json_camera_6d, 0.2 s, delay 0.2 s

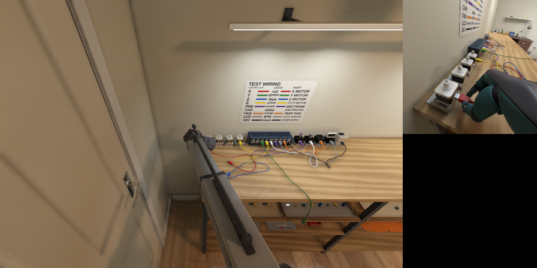R 51 71 1187, -1 35 94, 100 0 1, 0, tips 16 36 121, 16 62 122, 7 32 71, -8 29 65, -17 30 57. Base. Camera 1704, 0 -77 -64
{"arm": {"position": [0.051, 0.071, 1.187], "rotation": [-0.006, -0.937, 0.350, 1.000, -0.002, 0.012], "gripper": 0.000, "thumb": [0.016, 0.036, 0.121], "index": [0.016, 0.062, 0.122], "middle": [0.007, 0.032, 0.071], "ring": [-0.008, 0.029, 0.065], "little": [-0.017, 0.030, 0.057]}, "base": [0.000, 0.000, 0.000]}

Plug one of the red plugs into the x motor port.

{"arm": {"position": [0.052, 0.069, 1.188], "rotation": [-0.006, -0.937, 0.349, 1.000, -0.002, 0.012], "gripper": 0.000, "thumb": [0.018, 0.045, 0.118], "index": [0.017, 0.053, 0.120], "middle": [0.007, 0.032, 0.071], "ring": [-0.008, 0.029, 0.062], "little": [-0.016, 0.031, 0.059]}, "base": [0.000, 0.000, 0.000]}
